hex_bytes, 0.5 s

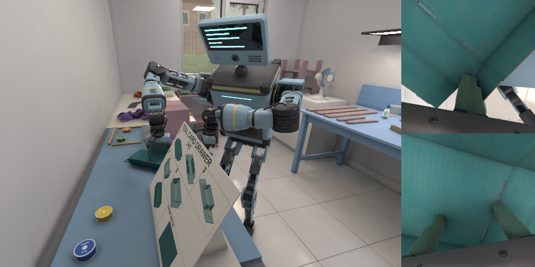R -202 483 857, 0 100 0, -99 0 -13, 80. L 24 468 844, -14 99 -2, -14 -1 99, 0. Base. Camera 509, 0 38 92, 100 -1 0

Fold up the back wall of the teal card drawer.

800800800800800800451AA9842890800800800FF1800800800
